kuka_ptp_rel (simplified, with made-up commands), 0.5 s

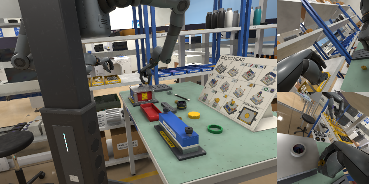R joints 63 67 -115 91 -17 22 69, 458 -198 107, -1 -1 -100, 18 98 -1, 18, tips 16 29 123, 25 63 124, 6 64 124, -13 41 58. L joints -10 37 -54 116 -62 -44 88, 436 56 207, 56 -12 -82, -81 14 -57, 12, tips 16 -32 123, 25 -61 124, 6 -61 125, -13 -40 67. Torso joints 860. Base. Camera -687 -523 377, 91 31 -28, 30 -95 -8

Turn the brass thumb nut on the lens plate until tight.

R: PTP_REL {A1 -20.00, A2 1.93, A3 17.95, A4 19.82, A5 11.86, A6 -56.54, A7 25.95}
R: GRIP(4.3)
R: SET_thumb({thumb_x -0.2, thumb_y -3.6, thumb_z 0.6})
R: SET_index({index_x 0.0, index_y 1.8, index_z 0.1})
R: SET_middle({middle_x 0.0, middle_y 1.7, middle_z 0.7})
R: SET_ring({ring_x -0.2, ring_y 0.6, ring_z 1.8})
L: PTP_REL {A1 0.04, A2 -0.03, A3 0.01, A4 -0.05, A5 0.05, A6 0.02, A7 -0.02}
